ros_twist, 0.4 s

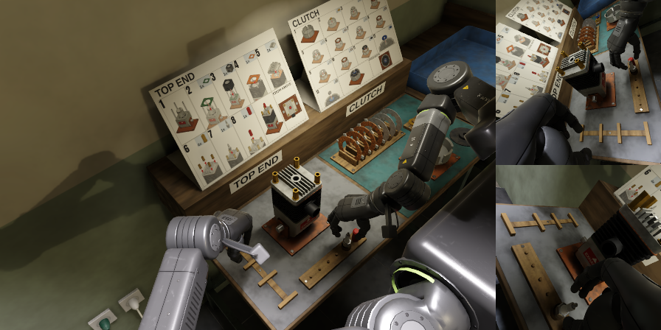R 279 -42 934, 0 0 -100, 87 50 0, 34, tips 15 22 125, 24 71 126, 6 71 125, -10 40 66, -22 39 60. L 338 238 1092, 0 0 -100, -50 87 0, 13, tips 15 -27 124, 15 -67 125, 7 -44 74, -10 -40 66, -22 -39 59. Base. Camera -42 435 1787, 58 -37 -72, -62 -78 -10

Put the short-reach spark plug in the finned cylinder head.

right_twist: {linear: {x: 0.001, y: -0.001, z: -0.071}, angular: {x: 0.00, y: 0.00, z: 0.00}}
right_gripper: {position: 0.034}
right_thumb: {thumb_x: 0.000, thumb_y: 0.000, thumb_z: 0.000}
right_index: {index_x: 0.000, index_y: 0.000, index_z: 0.000}
right_middle: {middle_x: 0.000, middle_y: 0.000, middle_z: 0.000}
right_ring: {ring_x: 0.000, ring_y: 0.000, ring_z: 0.000}
right_little: {little_x: 0.000, little_y: 0.000, little_z: 0.000}
left_twist: {linear: {x: 0.000, y: 0.000, z: 0.000}, angular: {x: 0.00, y: 0.00, z: 0.00}}
left_gripper: {position: 0.013}
left_thumb: {thumb_x: 0.000, thumb_y: 0.000, thumb_z: 0.000}
left_index: {index_x: 0.000, index_y: 0.000, index_z: 0.000}
left_middle: {middle_x: 0.000, middle_y: 0.000, middle_z: 0.000}
left_ring: {ring_x: 0.000, ring_y: 0.000, ring_z: 0.000}
left_little: {little_x: 0.000, little_y: 0.000, little_z: 0.000}
cmd_vel: {linear: {x: 0.000, y: 0.000}, angular: {z: 0.000}}
